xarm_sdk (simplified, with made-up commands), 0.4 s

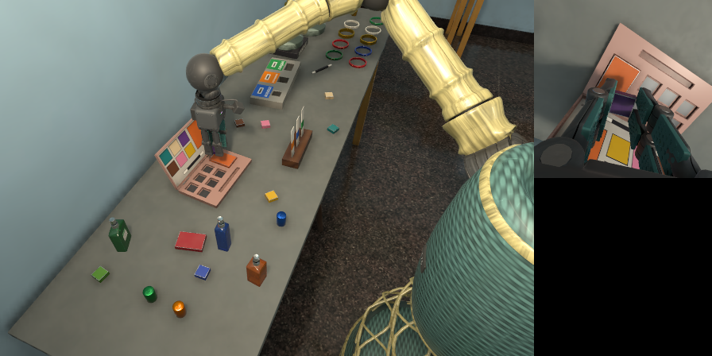R 771 -181 78, 0 -1 -100, -10 99 -1, 27. Camera 395 515 795, 21 -64 -74, -95 -31 0
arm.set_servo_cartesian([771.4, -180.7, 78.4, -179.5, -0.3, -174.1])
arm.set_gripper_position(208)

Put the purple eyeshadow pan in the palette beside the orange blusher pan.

arm.set_servo_cartesian([785.4, -149.9, 52.2, -179.6, 0.2, -188.0])
arm.set_gripper_position(170)
